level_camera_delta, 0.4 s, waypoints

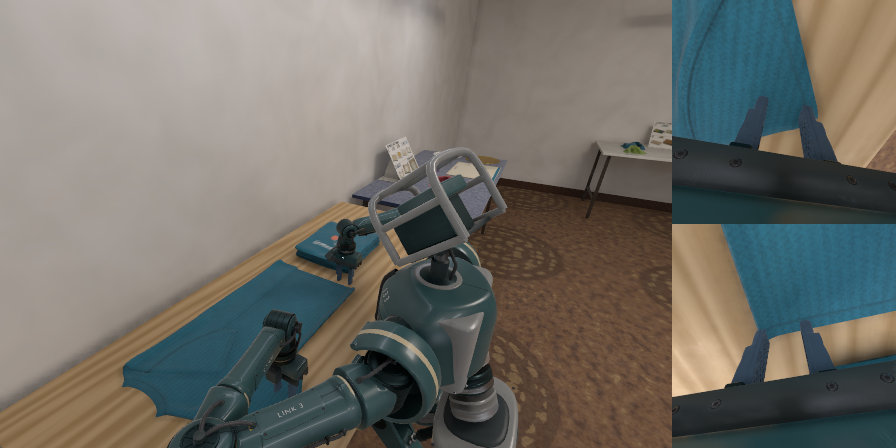R 41 717 1035, -2 100 0, -86 -1 51, 35. L -117 719 562, -1 100 1, 86 1 -50, 35. Base. Camera 1530, 0 43 90, 100 -1 0

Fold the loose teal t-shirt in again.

R504528500499500499500 L504528497500500500500 B500500500
